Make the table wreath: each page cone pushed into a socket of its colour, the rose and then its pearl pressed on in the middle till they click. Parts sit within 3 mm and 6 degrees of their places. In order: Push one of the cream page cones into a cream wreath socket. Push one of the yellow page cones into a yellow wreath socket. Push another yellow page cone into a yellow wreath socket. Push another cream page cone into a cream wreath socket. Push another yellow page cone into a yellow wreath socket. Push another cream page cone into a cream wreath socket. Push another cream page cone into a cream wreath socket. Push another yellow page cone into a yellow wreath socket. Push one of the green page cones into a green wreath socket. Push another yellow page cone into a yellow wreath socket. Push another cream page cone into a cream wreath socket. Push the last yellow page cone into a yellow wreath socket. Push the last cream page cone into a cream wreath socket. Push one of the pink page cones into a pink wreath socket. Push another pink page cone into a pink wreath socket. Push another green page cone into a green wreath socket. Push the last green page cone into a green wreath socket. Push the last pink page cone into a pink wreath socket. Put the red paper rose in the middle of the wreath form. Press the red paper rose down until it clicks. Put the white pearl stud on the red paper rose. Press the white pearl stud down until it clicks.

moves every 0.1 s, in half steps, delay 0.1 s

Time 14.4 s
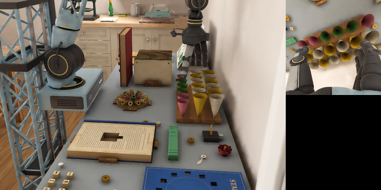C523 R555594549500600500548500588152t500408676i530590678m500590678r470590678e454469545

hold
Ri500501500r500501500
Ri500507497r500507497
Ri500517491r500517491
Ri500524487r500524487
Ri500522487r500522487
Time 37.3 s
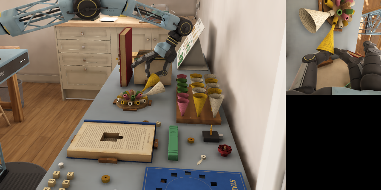C523 R511617593447584487415448510000t500488675i530599675m500508678r470600675e442529566

R498500499
R495502496502500499500
R492502493
R492502491
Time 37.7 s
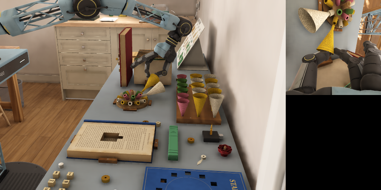C523 R510618593448584488415449509000t500488675i530599675m500508678r470600675e442528565

R492502491
R494504492
R493504489
R493504489
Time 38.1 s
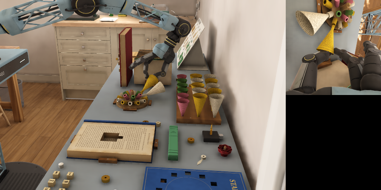C523 R509619591448584488415449509000t500488675i530599675m500508678r470600675e441525563

R495504490
R494504492
R493504489
R493502489
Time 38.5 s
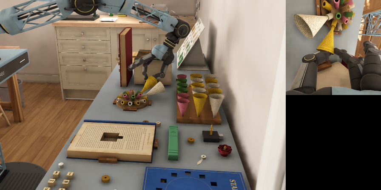C523 R508620589448584488415448509000t500488675i530599675m500508678r470600675e441524561

R493502489
R494504492
R494504492
hold
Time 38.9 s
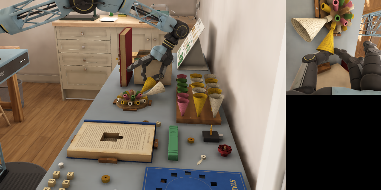C523 R507620587448584488415449509000t500488675i530599675m500508678r470600675e440522560

hold
hold
R498500499t500506498m500491497
Rt500502499m500497499
R499500498t500499500m500501500
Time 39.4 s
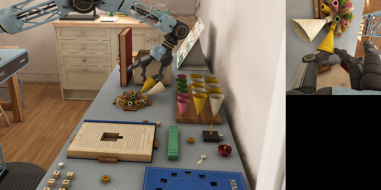C523 R506620587448584488415449509000t500488676i530599675m500509678r470600675e440522560

R499502498
Rt500499500
Rt500499500m500501500
Rt500497500m500502500
R501498502t500493500i500507496m500508500r500507496
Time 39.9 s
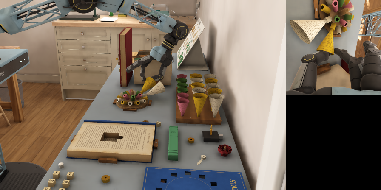C523 R506621587448584488415449509001t500486676i530599675m500511678r470600675e440522559

R504496507t500493500i500514491m500507500r500514491
R507494517t500496500i500515491r500519487
R515490525i500514490m500502500r500517488
R525482528497504497500i500513490r500512491
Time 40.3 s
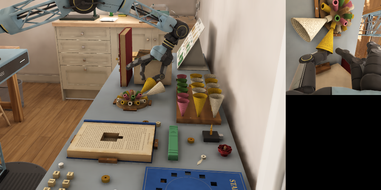C523 R507620589448584488415449509014t500480676i530613667m500517678r470614665e441524562

R541460523493518488500i500510492r500507494
R557438513488536476500
R575418495482556461500i500503497
R587414482477570451500r500504497
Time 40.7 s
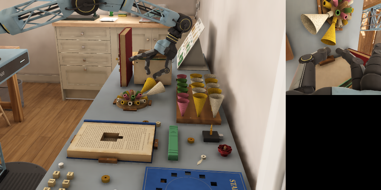C523 R519609592459591492413463533014t500480676i530624658m500517678r470621660e440521565

R592418479476582447500i500501499
R592432479479586446500i500504497r500503497
R587448480481586446500
R584458479484584447500i500502498
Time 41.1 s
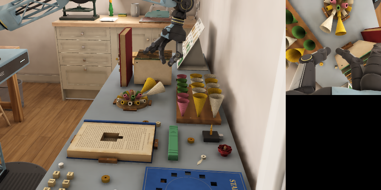C523 R535596589485599493435495576014t500480676i530624658m500517678r470625657e434510566

R579472482487578446500
R572484482488572444500
R562500487486564442500
R552516488482554442500
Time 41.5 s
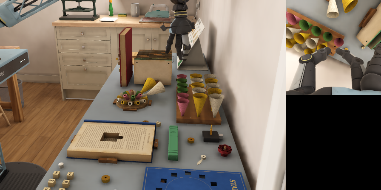C523 R553591585519596482493520598014t500480676i530625657m500517678r470625657e430502573

R543530490482546442500
R534538491481536444500e470492602
R528540490481530446500
R524542490480526448500
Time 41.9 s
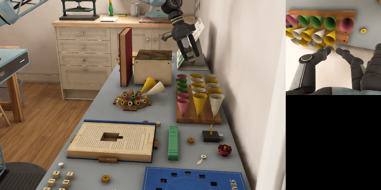C523 R562597582544581462530527592014t500480676i530625657m500517678r470625657e424501591

R523546492482522449500
R519542491485518454500
R512530493488512465500
R507518498492506479500
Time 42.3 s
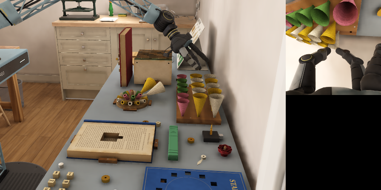C523 R566603581559563449549523584014t500480676i530625657m500517678r470625657e421512612

R502508501495502490500
R500504500
hold
hold
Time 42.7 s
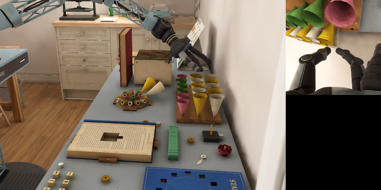C523 R567605581562557446552522583014t500480676i530625657m500517678r470625657e420515616

hold
R499500496
R499502496
R498510493499500498500
R496520493
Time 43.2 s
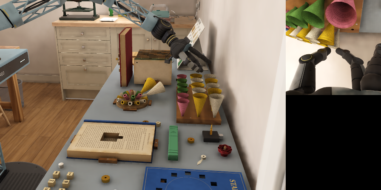C523 R567605580562557446552522583014t500480676i530625657m500517678r470625657e420516617

R495528494
R495526494t500502500m500498500
R497522497t500505500m500495500
R497516497m500495500
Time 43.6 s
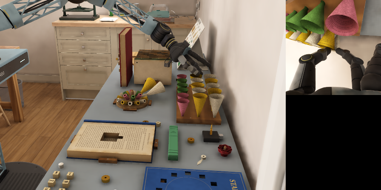C523 R566610579562556446552522582012t500481676i530625657m500517678r470625657e421519618

R499508498t500505500m500495500
Rt500505500m500494500
Rt500505500m500495500
Rt500505500m500495500
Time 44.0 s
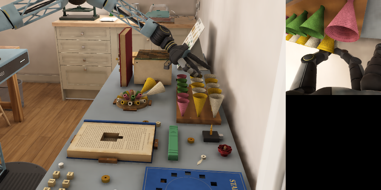C523 R566612579562556446552522582000t500487676i530625657m500510679r470625657e421519619

Rt500501499m500497498
R500498500t500503498i500497503m500492496r500497503
R500488500t500506497i500493506m500488494r500493506
R500470500t500507497i500493506
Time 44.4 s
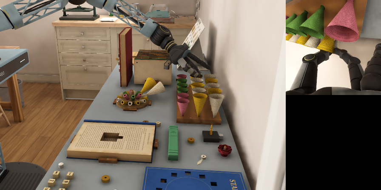C523 R566611579562556446552522582000t500488676i530622659m500509678r470622659e421519618

R500440500499498504500t500507497i500492506m500489495r500492506
R498418499499492510500i500492506r500492506
R490408497498484520500i500492506r500492506
R480410490497478532500i500492505r500492505
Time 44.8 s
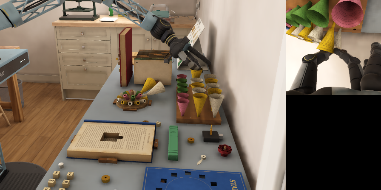C523 R566599579562558447548525584000t500488675i530614666m500508678r470614666e418507612

R470418489498472541500i500492505r500492505
R453438488501468546500i500492505r500492505
R437458487502464551500i500492505r500492505
R427470486502462555500i500493504r500492504
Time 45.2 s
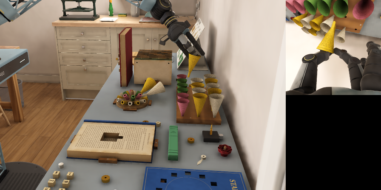C523 R556584577551576459517538591000t500488675i530603672m500508678r470603672e415488591

R415480485504458556500
R403492481506452556500
R389500481508446557500i500498501r500496502
R376508482509440555500
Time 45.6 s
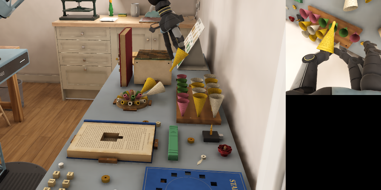C523 R540582574534590472478536591000t500488675i530599675m500508678r470598675e411477570

R365516483507436548500
R358520487503432540500
R357526491500432534500
R356530492496432528500
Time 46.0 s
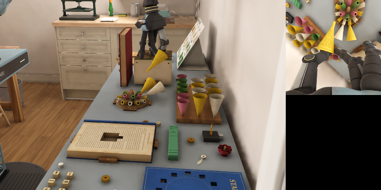C523 R509586572513598485428520566000t500488675i530598675m500508678r470595677e400466556

R357536497491432522500
R358540506488432519500
R360546514485432516500
R365552520481430515500
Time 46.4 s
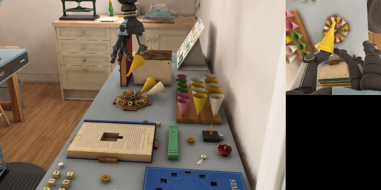C523 R484592572509598483406514530000t500488675i530598675m500508678r470595677e387457554

R373564533478426510500e461476534
R397580553480422503500
R429590569487424496500
R475594576497436491500
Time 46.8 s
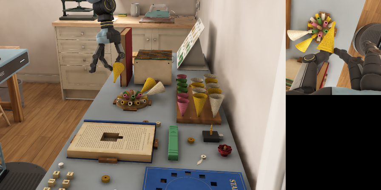C523 R462606579517595475403511476000t500488675i530598675m500508678r470595677e383455561

R508582569504452487500
R518558551505468489500
R514530529504482493500
R510514516504492495500
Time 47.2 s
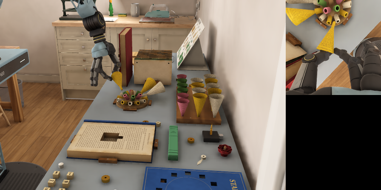C523 R463621592530594483416518448000t500488675i530598675m500508678r470594677e389459569

R508510509503496497500
hold
R502500501
hold
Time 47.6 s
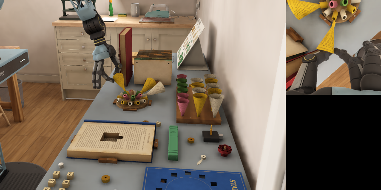C523 R464623593532593485418520446000t500488675i530598675m500508678r470594677e390460571

R501498498
R501500498
R503500497
R507498496502498499500
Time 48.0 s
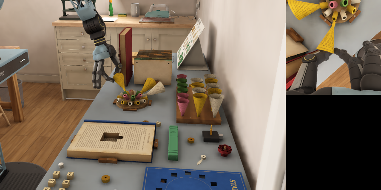C523 R464622593533593485418520446000t500488675i530598675m500508678r470594677e390460570

R509498492
R507502490
R505504489
R505504489
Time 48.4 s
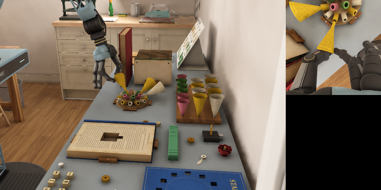C523 R466623592533593486419521445000t500488675i530598675m500508678r470594677e391460569

R503504489
R503504490
R505506491
R505504489
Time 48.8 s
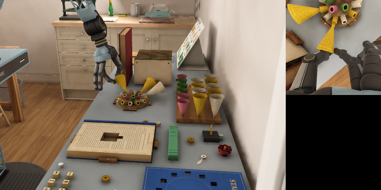C523 R467624589533593487419521445000t500488675i530598675m500508678r470594677e391461569

R505504489
R503504489
R503504489
R503504489
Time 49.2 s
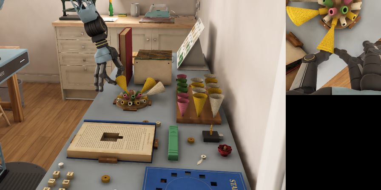C523 R467624587533593486419521445000t500488675i530598675m500508678r470594677e392461568

R504502493
hold
R501500498
hold
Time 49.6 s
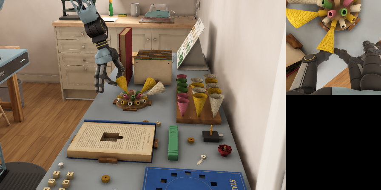C523 R468625586533593487419521445000t500488675i530598675m500508678r470594677e393461568

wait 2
Rt500504499m500494498
R503502497t500501500m500499500
Rt500499500m500501500
hold
Rt500499499m500501499
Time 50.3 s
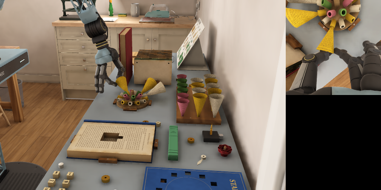C523 R468625586533593486419521445000t500487676i530598675m500510678r470594677e393462568

Rt500498500
R500500500t500495500m500505500
R498498501t500492500i500513492m500507500r500515492
R493496508t500493500i500520488r500520488
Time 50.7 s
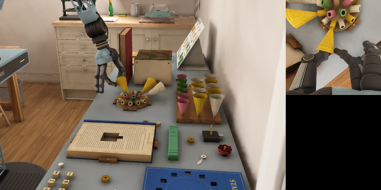C523 R468625586533593486419521445005t500484675i530598675m500512678r470595677e393462568

R489492517t500497500i500520487r500521487
R479484521499502502500i500515489r500516489
R470474516498506506500i500509493r500512491
R468456488494514513500r500507494
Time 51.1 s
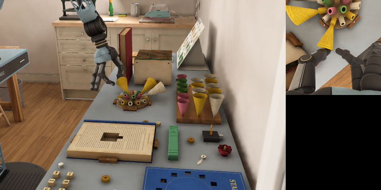C523 R465623589532594486418520446014t500480675i530620661m500517678r470619662e390460568

R470440462492524521500i500503497
R491434441492538521500i500502498r500502498
R532432428497552516500i500503497r500504496
R579442430501562504500i500504496
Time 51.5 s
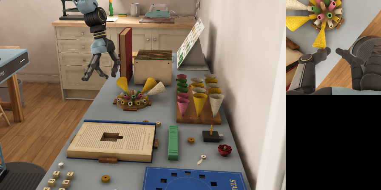C523 R462609579516596476406508468014t500480675i530622660m500517678r470621660e385456559

R617456443506566493500
R634472463507564483500r500505496
R642480480509560478500i500504496
R644486487507558475500i500503497r500503497
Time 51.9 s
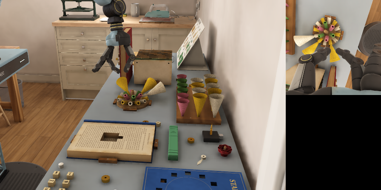C523 R483603571512596475401514507014t500480675i530622659m500517678r470623658e395463557

R644488493508556473500
R644492499511554472500
R643494503512552468500i500503497
R644496506514552467500
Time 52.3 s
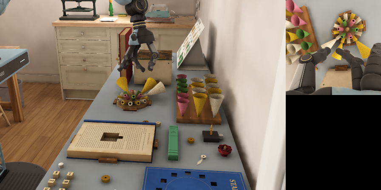C523 R512600570518595476415528545014t500480675i530621660m500517678r470625656e408473560

R645498512516552467500
R642500513519550466500
R638504514519548464500i500503497
R635508517522548461500
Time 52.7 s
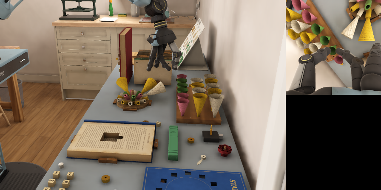C523 R541600573530593479444535575014t500480675i530620661m500517678r470625656e420487565

R635512524527546458500
R627518523530542457500i500503497
R612520517527536458500
R586518513524526463500i500503497
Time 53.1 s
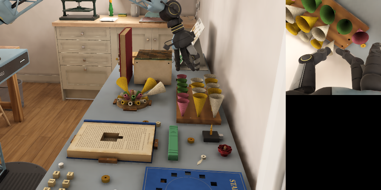C523 R567602577547587483480529593014t500480675i530619662m500517678r470625656e430502571

R558514507517516472500i500506494
R533508502511508483500
R514504502i500507494
R504500501501500496500
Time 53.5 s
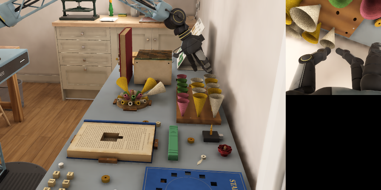C523 R578605578558580486495521598014t500480675i530619662m500517678r470625656e432506572

Ri500503497
Ri500503497
R500502500
R500510500i500505496
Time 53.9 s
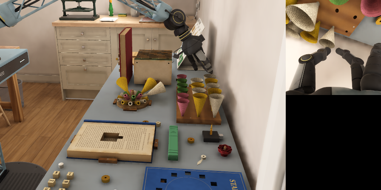C523 R578605578559580486495521598014t500480675i530621660m500517678r470625656e432506573

R498518501501500498500
R498524499i500503497
R499524496
R500522494t500504500m500496500
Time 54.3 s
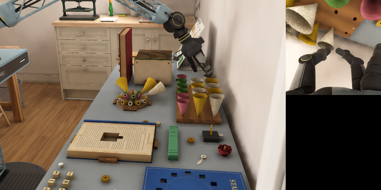C523 R578608578560579486495521598014t500480675i530625657m500517678r470625656e432507573

R500518494
hold
Rt500504500m500496500
R500500500t500504500m500496500
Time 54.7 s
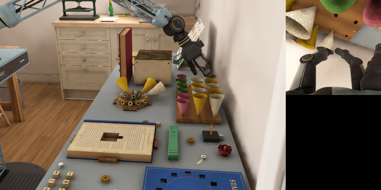C523 R578611578560579486495521598007t500483675i530625657m500514678r470625656e433508573

Rt500504500m500496500
Rt500504500m500496500
Rt500504500m500496500
R501488498t500501500m500498499r500499501
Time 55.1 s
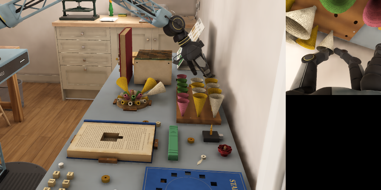C523 R578611578560579486495521598000t500487676i530625657m500510678r470625656e433508574

R498474499498498499500t500503498i500496503m500494497r500496504
R491448502498496501500t500505497i500493506m500489495r500493506
R477426506495490503500t500506497i500493506m500489495r500493506
R449414510489478507500t500507497i500492506r500492506
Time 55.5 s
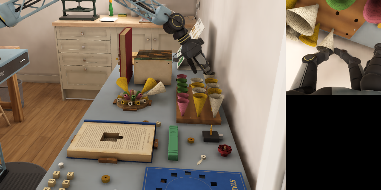C523 R577605578560579486493522597000t500488675i530620660m500509677r470621661e430502572

R418418515482464511500i500492506r500492506
R395428515475452513500i500492506r500492506
R380444510468444516500i500492505r500492505e420398468
R369462505463440518500i500492505r500492505e418406467
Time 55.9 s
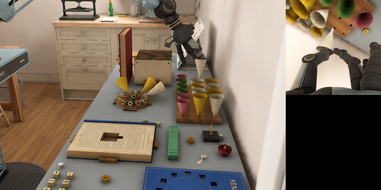C523 R560589580558581491466534588000t500488675i530611667m500509677r470612667e416482566

R362476500461436520500i500492505r500492505e419414465
R358486493459434519500i500492505r500492505e419422463
R357496489457432518500i500492504r500493504
R357506489456430520500
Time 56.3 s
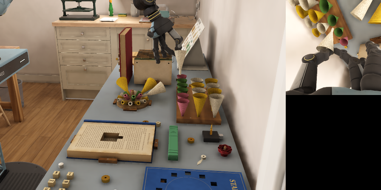C523 R533585580552585491430549552000t500488675i530602673m500509677r470602673e399465560

R358512487456430520500
R358518487454430520500i500496501r500498501
R357522491454430520500
R357528495454430520500
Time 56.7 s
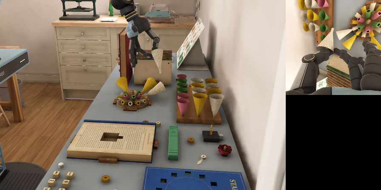C523 R501588577547588487412545490000t500488675i530595676m500509677r470598675e384455557

R359536497453430519500
R363546503451430519500
R367558510448430520500
R376572509448430520500
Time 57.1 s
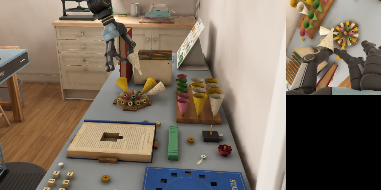C523 R477595577544587481423527442000t500488675i530594676m500509677r470598675e373450560

R385584507448432522500
R405590503452440521500
R430586498458452521500
R454568493470466516500
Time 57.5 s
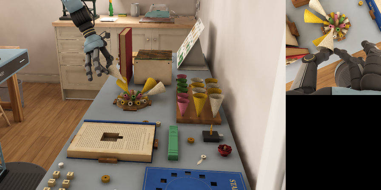C523 R455611578544585470456491411000t500488675i530594676m500509677r470598675e379453568

R473546492482480511500
R487522496492490506500
R494508498497496503500
hold
